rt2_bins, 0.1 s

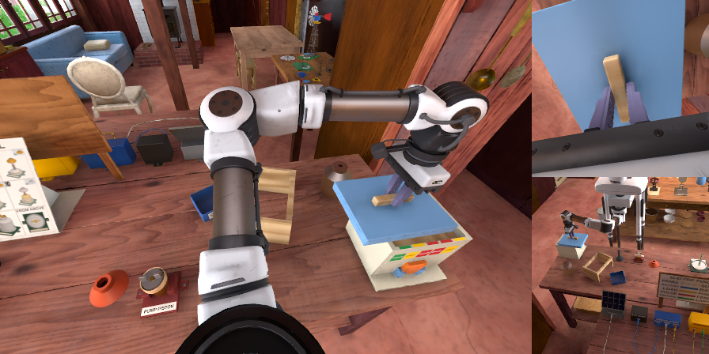R 516 -367 218, 0 0 -100, 100 0 0, 18. Base. Camera 250 -14 600, 70 -12 -70, -17 -99 0

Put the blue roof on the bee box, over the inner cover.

0 122 113 128 128 128 128 225 128 128 128
